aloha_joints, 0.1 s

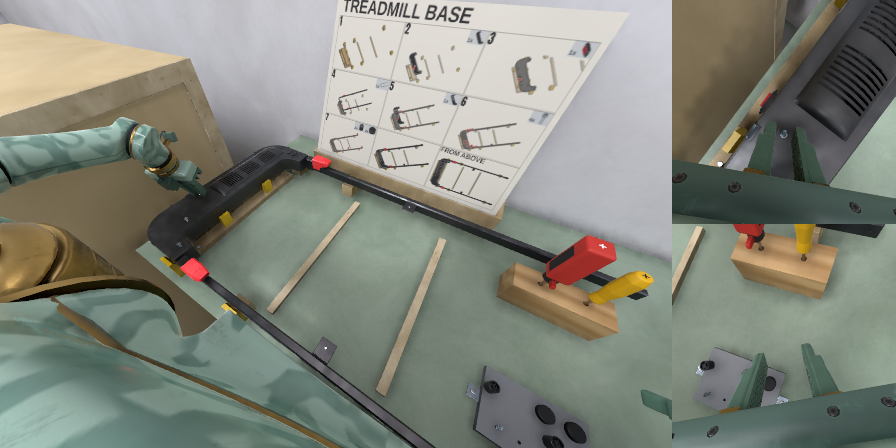R joints -11 66 19 132 -136 87 -24, 405 -354 153, 43 25 -87, 51 -86 1, 40. L joints 96 103 -106 92 -111 63 -2, 354 659 104, 29 12 -95, 41 -91 1, 20. Torso joints 301. Base. Head 32 50. Camera 146 41 553, 54 34 -77, 53 -85 0
[1.671, 1.794, -1.849, 1.600, -1.942, 1.094, -0.034, 0.18, -0.192, 1.143, 0.328, 2.303, -2.368, 1.526, -0.426, 0.37, 0.301, 0.000, 0.000, 0.000, 0.560, 0.873]

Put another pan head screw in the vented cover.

[1.668, 1.817, -1.812, 1.625, -1.959, 1.135, -0.046, 0.18, -0.193, 1.143, 0.329, 2.303, -2.368, 1.526, -0.427, 0.37, 0.301, 0.000, 0.000, 0.000, 0.558, 0.873]
